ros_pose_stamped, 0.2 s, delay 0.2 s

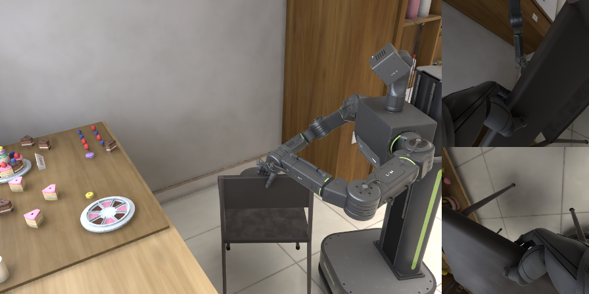R 487 -316 492, 51 86 0, 1 0 -100, 28, tips 14 20 104, 21 61 106, 3 62 105, -10 62 102, -22 61 92. L 542 40 808, 30 -6 -95, 19 98 0, 14, tips 15 -24 104, 19 -51 105, 3 -51 105, -11 -50 102, -23 -48 91. Base. Camera 811 1188 1642, -7 -87 -50, -99 11 -5
right_pose: {position: {x: 0.4869, y: -0.3161, z: 0.4921}, orientation: {x: -0.683, y: 0.183, z: -0.188, w: 0.682}}
right_gripper: {position: 0.0285}
right_thumb: {thumb_x: 0.0141, thumb_y: 0.0204, thumb_z: 0.1042}
right_index: {index_x: 0.0210, index_y: 0.0613, index_z: 0.1058}
right_middle: {middle_x: 0.0030, middle_y: 0.0616, middle_z: 0.1054}
right_ring: {ring_x: -0.0103, ring_y: 0.0617, ring_z: 0.1024}
right_little: {little_x: -0.0224, little_y: 0.0614, little_z: 0.0919}
left_pose: {position: {x: 0.5424, y: 0.0400, z: 0.8082}, orientation: {x: 0.095, y: 0.983, z: -0.016, w: 0.153}}
left_gripper: {position: 0.0139}
left_thumb: {thumb_x: 0.0147, thumb_y: -0.0244, thumb_z: 0.1042}
left_index: {index_x: 0.0186, index_y: -0.0511, index_z: 0.1050}
left_middle: {middle_x: 0.0025, middle_y: -0.0507, middle_z: 0.1052}
left_ring: {ring_x: -0.0107, ring_y: -0.0501, ring_z: 0.1018}
left_little: {little_x: -0.0227, little_y: -0.0483, little_z: 0.0915}
base: {forward: 0.0000, left: 0.0000, turn_left: 0.000}

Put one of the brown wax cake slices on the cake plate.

right_pose: {position: {x: 0.4859, y: -0.3161, z: 0.4962}, orientation: {x: -0.681, y: 0.187, z: -0.189, w: 0.682}}
right_gripper: {position: 0.0136}
right_thumb: {thumb_x: 0.0186, thumb_y: 0.0617, thumb_z: 0.0820}
right_index: {index_x: 0.0169, index_y: 0.0329, index_z: 0.0952}
right_middle: {middle_x: 0.0034, middle_y: 0.0465, middle_z: 0.1002}
right_ring: {ring_x: -0.0103, ring_y: 0.0553, ring_z: 0.1012}
right_little: {little_x: -0.0225, little_y: 0.0573, little_z: 0.0919}
left_pose: {position: {x: 0.5392, y: 0.0401, z: 0.8153}, orientation: {x: 0.093, y: 0.983, z: -0.016, w: 0.155}}
left_gripper: {position: 0.0002}
left_thumb: {thumb_x: 0.0181, thumb_y: -0.0654, thumb_z: 0.0797}
left_index: {index_x: 0.0163, index_y: -0.0289, index_z: 0.0938}
left_middle: {middle_x: 0.0040, middle_y: -0.0387, middle_z: 0.0991}
left_ring: {ring_x: -0.0103, ring_y: -0.0458, ring_z: 0.1000}
left_little: {little_x: -0.0228, little_y: -0.0465, little_z: 0.0911}
base: {forward: -0.0200, left: 0.0217, turn_left: -0.121}
